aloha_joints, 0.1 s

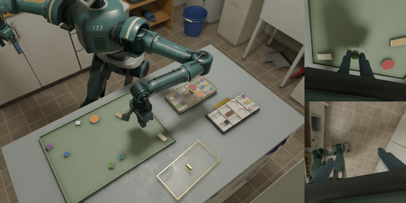R joints 50 82 -22 125 -77 115 -137, 310 -367 170, 0 0 -100, 0 -100 0, 110. L joints 87 90 -85 123 91 -92 4, 332 397 65, 0 0 -100, -47 -88 0, 21. Torso joints 338. Base. Camera 812 702 958, -54 -28 -79, -47 88 0
[1.512, 1.579, -1.478, 2.140, 1.588, -1.599, 0.074, 0.19, 0.872, 1.437, -0.393, 2.185, -1.350, 2.013, -2.396, 1.00, 0.338, 0.000, 0.000, 0.000]

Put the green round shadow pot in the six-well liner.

[1.512, 1.789, -1.485, 2.141, 1.593, -1.593, -0.134, 0.11, 0.875, 1.436, -0.393, 2.185, -1.350, 2.015, -2.395, 1.00, 0.337, 0.000, 0.000, 0.000]
